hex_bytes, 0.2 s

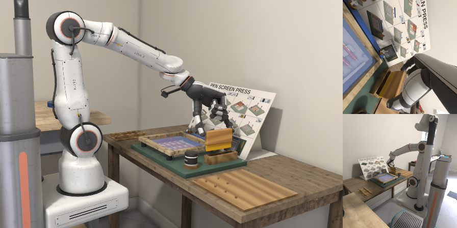R 179 326 1340, 30 82 -49, 85 2 53, 79, tips 23 -1 177, 20 135 178, 9 64 89, -14 61 79, -31 59 72. Base. Camera 455, 1 20 98, 100 -3 0

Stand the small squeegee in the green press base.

7B78468917DC7CB7C387E800800800800800800800800800800800800800800800800800800
